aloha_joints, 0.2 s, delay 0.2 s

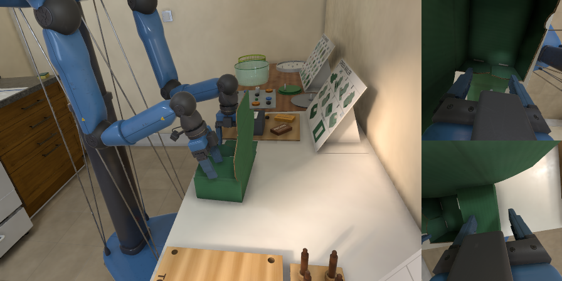R joints -6 -4 119 3 -97 2, 456 -167 928, 29 8 -95, 9 -99 -6, 73. L joints -22 7 102 3 -107 -64, 444 58 891, 0 -5 -100, -100 -6 0, 82. Torso joints 742. Base. Camera 753 -874 1426, -35 81 -47, 94 33 -11
[-0.380, 0.115, 1.772, 0.052, -1.863, -1.120, 0.87, -0.097, -0.079, 2.078, 0.054, -1.693, 0.029, 0.78, 0.742, 0.000, 0.000, 0.000]

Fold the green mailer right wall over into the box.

[-0.382, 0.108, 1.757, 0.048, -1.844, -1.120, 0.87, -0.186, -0.115, 1.967, -0.036, -1.525, 0.111, 0.71, 0.742, 0.000, 0.000, 0.000]
